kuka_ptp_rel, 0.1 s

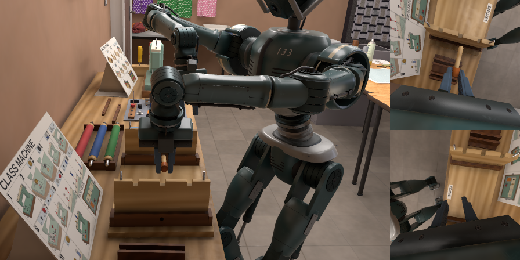R joints 111 31 -100 113 -72 70 -2, 387 -33 281, 3 24 -97, 99 -15 0, 32. L joints 95 24 -92 49 -71 94 -93, 593 180 248, -13 -22 -97, -88 48 1, 15. Torso joints 392. Base. Camera 1001 857 651, -54 -76 -37, -82 57 5

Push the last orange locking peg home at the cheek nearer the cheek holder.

R: PTP_REL {A1 -0.01, A2 -0.04, A3 -0.01, A4 -0.05, A5 0.00, A6 0.00, A7 -0.01}
L: PTP_REL {A1 -1.85, A2 0.01, A3 -0.29, A4 0.07, A5 -0.61, A6 -1.84, A7 -0.44}
L: GRIP(0.0)
